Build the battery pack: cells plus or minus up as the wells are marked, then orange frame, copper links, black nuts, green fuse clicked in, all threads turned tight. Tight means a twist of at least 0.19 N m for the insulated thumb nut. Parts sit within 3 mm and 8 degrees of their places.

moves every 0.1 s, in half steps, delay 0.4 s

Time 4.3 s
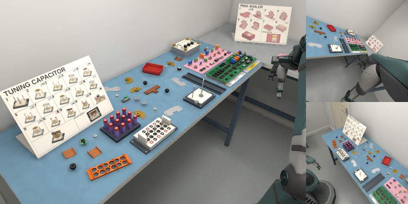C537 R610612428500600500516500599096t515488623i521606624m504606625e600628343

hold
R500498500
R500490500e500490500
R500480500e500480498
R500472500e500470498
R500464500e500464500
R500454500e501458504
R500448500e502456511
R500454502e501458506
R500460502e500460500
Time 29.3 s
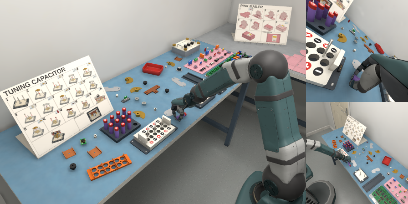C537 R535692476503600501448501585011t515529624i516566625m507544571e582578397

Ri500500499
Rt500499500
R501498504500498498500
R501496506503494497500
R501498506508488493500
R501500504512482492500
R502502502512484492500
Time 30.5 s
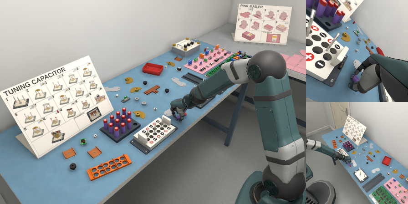C537 R536694477509599508439499579015t515526624i515567625m506543574e581579398

hold
Ri500495500
Rt501505500i501493500
Rt501505500i501493500
Rt500503500i500496500
Rt500502499i500497499m500500499
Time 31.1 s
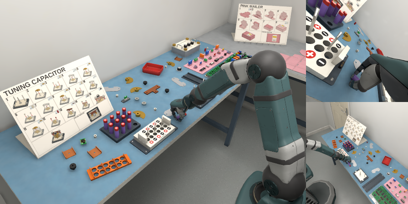C537 R536694477509599509438499578009t515530625i515565626m506543574e581579398

Rm500500498
R500498500500498498500
R502490502500496498500m500500498
R503478505503496497500
R507466506503494495500
R510460508504492493500
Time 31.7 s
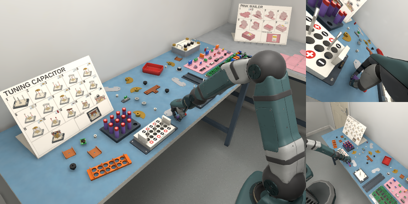C537 R536694477509599509438498578006t515531625i515561626m506544573e581579398

R516456512506492493500
R517454514506492491500
R516452512508490491500
R510456508508490491500
R507466504505492495500
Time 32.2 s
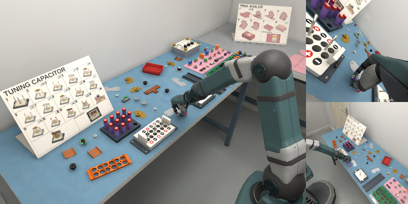C537 R537687479513598512434500575006t515531625i515561626m506544572e584577395

R503478503503496497500
hold
hold
hold
R500496498505492495500
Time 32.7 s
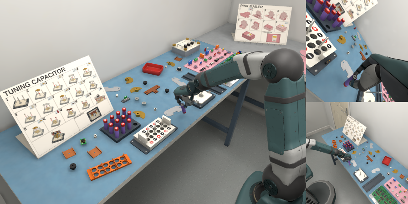C537 R541676481518596520427500569006t515531625i515561626m506544572e587573390

R498492498510484492500
R498490498515478489500
R499488496519474486500
R499486496521474486500
R499484496523474487500
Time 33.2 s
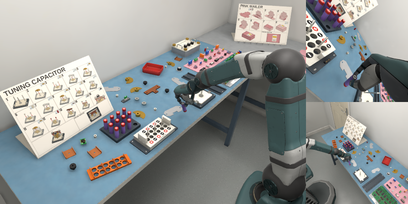C537 R541674482520596522425500566006t515531625i515561626m506544572e588573389

R501484496525476487500
R501486496525478487500
R501488496525480489500
R499486496520486492500
R495476495502496498500
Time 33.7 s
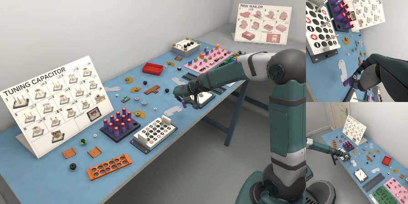C537 R541671481524587543412500548006t515531625i515561626m506544572e589571385

R487466493485508505500
R480462488475514511500
R471464482471518512500
R459474473470518514500
R448486464470518516500
